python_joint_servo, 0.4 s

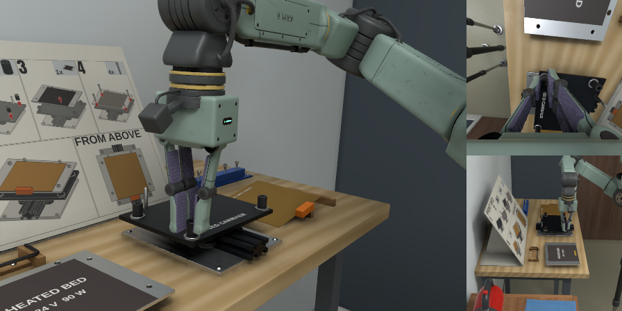R joints -5 111 -75 120 -65 92 -7, 361 364 68, 0 0 -100, 70 71 0, 12. Torso joints 584. Base. Camera -158 447 259, 95 -24 -21, -23 -97 5
arm.servo_j([-0.079, 1.933, -1.311, 2.099, -1.133, 1.600, -0.127])
arm.gripper.move(0.012)
torso.move(0.584)
base.move(0.000, 0.000, 0.000)

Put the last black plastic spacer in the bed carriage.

arm.servo_j([-0.079, 1.929, -1.320, 2.096, -1.137, 1.599, -0.134])
arm.gripper.move(0.009)
